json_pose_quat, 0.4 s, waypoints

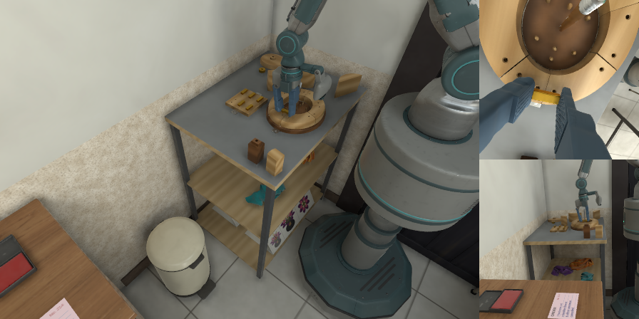R 400 183 72, -11 -4 -99, -95 -30 12, 32. Base. Camera -133 792 705, 54 -39 -75, -59 -81 0
{"arm": {"position": [0.400, 0.183, 0.072], "rotation": [0.048, 0.804, -0.591, -0.036], "gripper": 0.032}, "base": [0.000, 0.000, 0.000]}

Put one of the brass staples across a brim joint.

{"arm": {"position": [0.400, 0.183, 0.057], "rotation": [0.047, 0.805, -0.591, -0.039], "gripper": 0.023}}
